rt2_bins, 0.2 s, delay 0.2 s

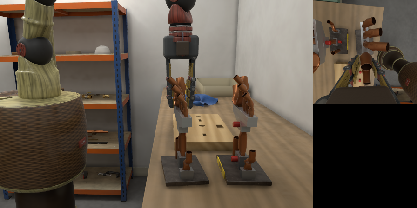R 623 -203 194, 0 0 -100, -97 -25 0, 38. Camera 691 -920 345, -18 96 -22, 98 18 -2

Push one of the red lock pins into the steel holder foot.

0 127 140 160 126 125 144 182
